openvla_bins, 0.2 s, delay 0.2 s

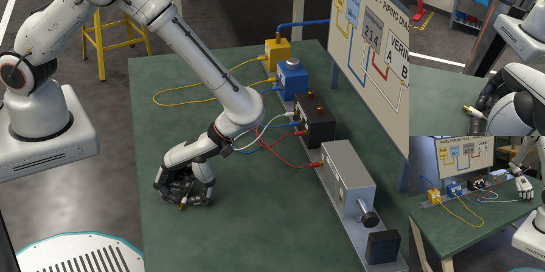R -49 167 1370, -1 91 41, -97 -11 22, 7, tips 24 46 154, 25 88 156, 9 62 105, -14 57 94, -30 55 85. Base. Camera 1778, -4 -81 -58

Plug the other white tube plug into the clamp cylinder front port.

128 128 128 128 128 128 2 128 131 128 128 125 128 128 128 128 128 128 128 128 128 128 128 128 128
